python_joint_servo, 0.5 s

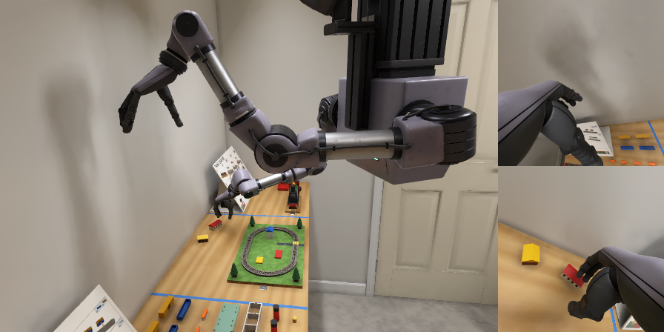R joints -12 42 87 12 -52 56, 402 -600 937, -1 0 -100, 72 -69 -1, 44, tips 14 17 124, 23 76 125, 5 77 126, -11 40 66, -27 37 60. L joints 80 -22 71 162 115 -172, 624 -32 1485, 0 0 -100, -100 0 0, 96, tips 15 12 123, 26 -105 124, 5 -106 125, -16 -106 122, -40 -102 103. Torso joints 790. Base. Camera 570 743 1606, -21 -93 -30, -97 23 -5
right.servo_j([-0.203, 0.738, 1.522, 0.208, -0.905, 0.973])
right.gripper.move(0.044)
right.move_thumb(0.014, 0.017, 0.124)
right.move_index(0.023, 0.076, 0.125)
right.move_middle(0.005, 0.077, 0.126)
right.move_ring(-0.011, 0.040, 0.066)
right.move_little(-0.027, 0.037, 0.060)
left.servo_j([1.397, -0.387, 1.242, 2.832, 2.010, -3.006])
left.gripper.move(0.096)
left.move_thumb(0.015, 0.012, 0.123)
left.move_index(0.026, -0.105, 0.124)
left.move_middle(0.005, -0.106, 0.125)
left.move_ring(-0.016, -0.106, 0.122)
left.move_little(-0.040, -0.102, 0.103)
torso.move(0.790)
base.move(0.000, 0.000, 0.000)

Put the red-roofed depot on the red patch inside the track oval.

right.servo_j([-0.205, 0.740, 1.522, 0.209, -0.905, 0.974])
right.gripper.move(0.045)
right.move_thumb(0.015, 0.017, 0.124)
right.move_ring(-0.012, 0.040, 0.065)
left.servo_j([1.396, -0.388, 1.243, 2.831, 2.011, -3.006])
base.move(0.043, 0.029, 0.000)
